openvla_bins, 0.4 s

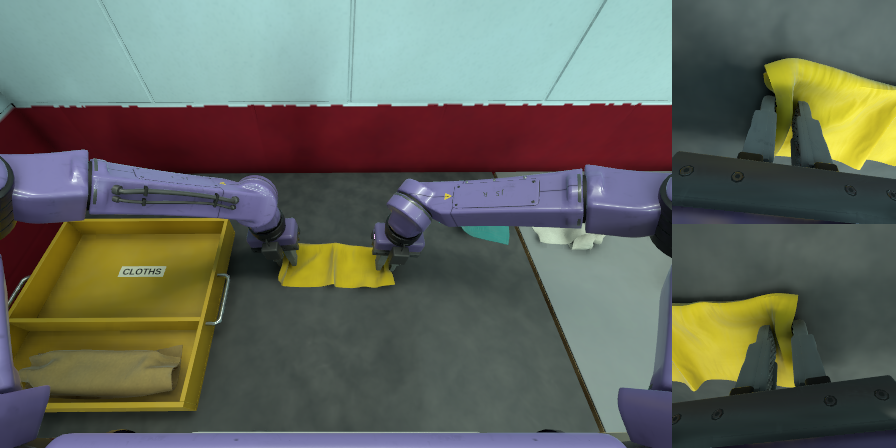R 112 88 702, -11 57 81, 99 7 9, 20. L -111 80 708, 15 58 80, 99 -9 -12, 20. Base. Head 0 54. Camera 637, 0 -58 -81

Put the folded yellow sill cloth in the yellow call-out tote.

128 129 129 128 129 127 24 132 128 128 128 133 125 24 128 128 128 128 128
